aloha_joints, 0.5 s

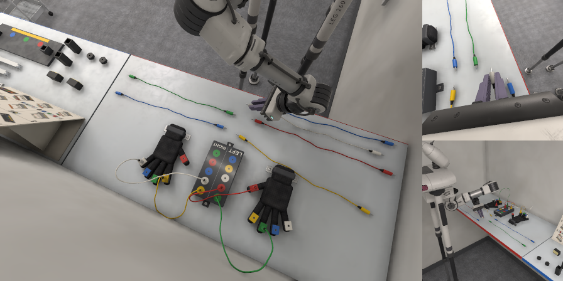R joints 23 108 -116 130 95 -101 10, 539 53 899, 3 -67 -74, -100 -4 0, 11. Torso joints 675. Base. Camera 873 119 1534, -21 -21 -95, -50 86 -7
[0.397, 1.880, -2.022, 2.272, 1.667, -1.758, 0.173, 0.10, 0.675, 0.000, 0.000, 0.000]

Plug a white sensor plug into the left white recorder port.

[0.686, 1.942, -1.760, 2.215, 1.792, -1.632, 0.063, 0.00, 0.675, 0.000, 0.000, 0.000]
